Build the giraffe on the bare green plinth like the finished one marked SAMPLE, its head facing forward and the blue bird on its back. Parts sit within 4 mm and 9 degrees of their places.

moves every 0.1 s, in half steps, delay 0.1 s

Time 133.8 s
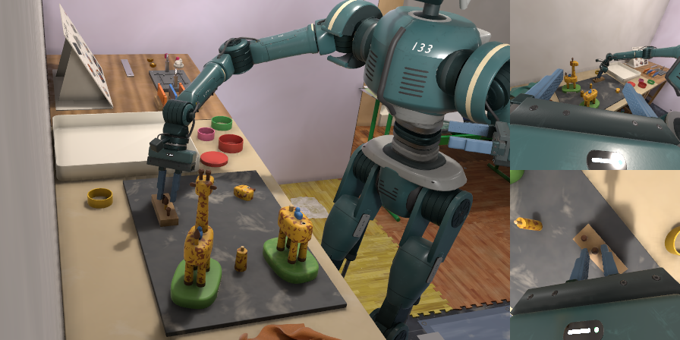C528 R461697572494594466402500519023e496626656 L600609513405507531531513594110e682662537

hold
hold
R500498500500500500477
hold
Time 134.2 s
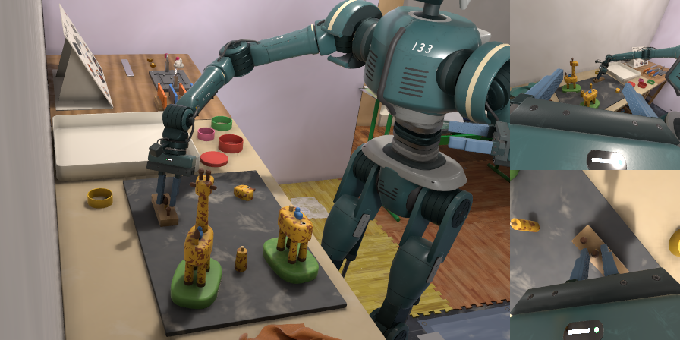C528 R461699571494594467402500519023e496627655 L600609513405507531531513594110e682662537

hold
hold
hold
hold
R500476500
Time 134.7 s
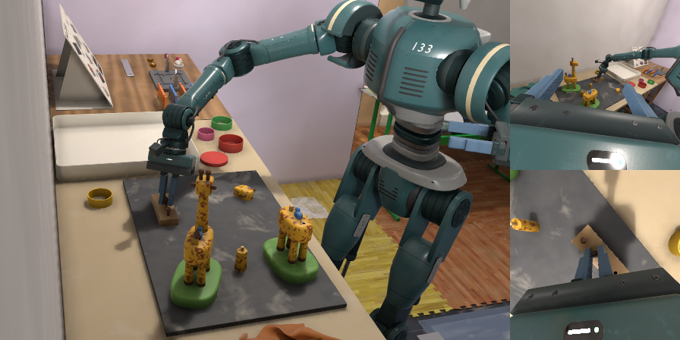C528 R461699571494594467402500519012e496627655 L600609513405507531531513594110e682662537

R506454496
R529442481500494500500
R557444469500486500500
R577448457500480500500
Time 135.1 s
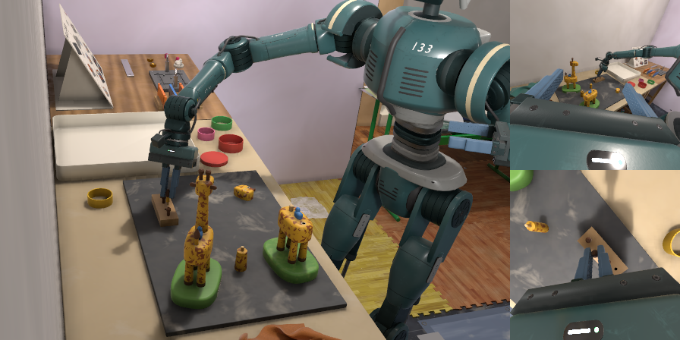C528 R463691570494594466402500518012e495624656 L600609513405507531531513594110e682662537

R585454452500478500500e495482481
R589458447500478500500e496482473
R589458449501478498500
R591458450501478498500
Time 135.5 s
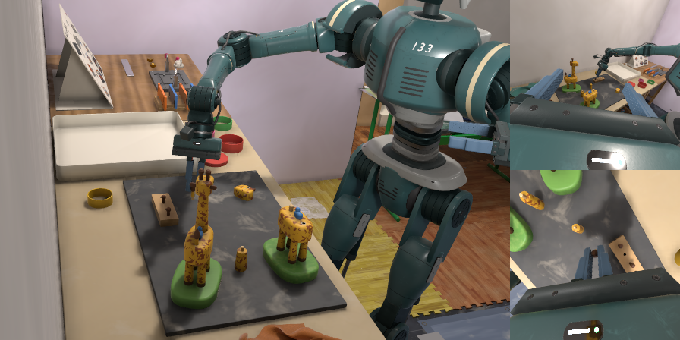C528 R478682562498594466400499505012e494620653 L600609513405507531531513594110e682662538

R590456451500478500500
R590456451500480500500
R589456449500478500500
R589458449501478498500
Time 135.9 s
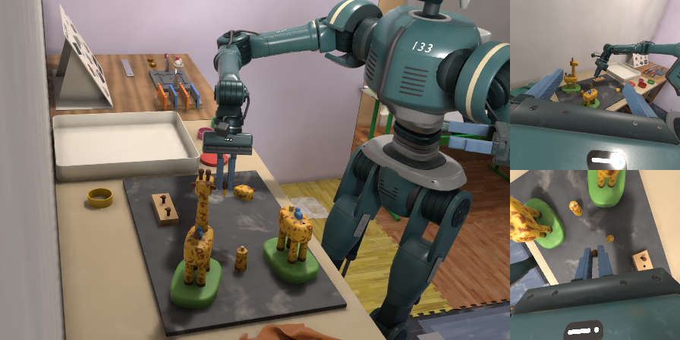C528 R499672551504594466401499487012e494618644 L600609513405507531531513594110e682662538

R588456451499478497500
R590456451498478499500
R590456451500478500500
R587462452500478500500
